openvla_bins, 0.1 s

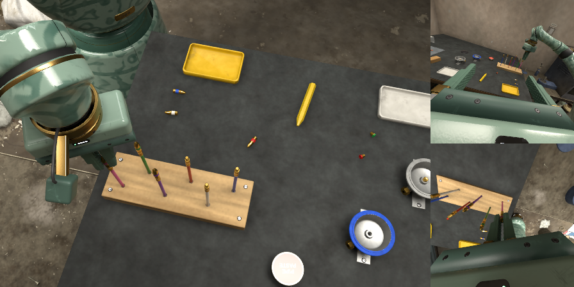R -153 21 522, 0 41 91, -96 27 -11, 7. L 150 -417 605, -18 94 -30, -98 -19 1, 110. Camera 627, 0 -40 -92

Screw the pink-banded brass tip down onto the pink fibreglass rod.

128 128 128 128 146 169 11 128 128 128 128 128 128 255
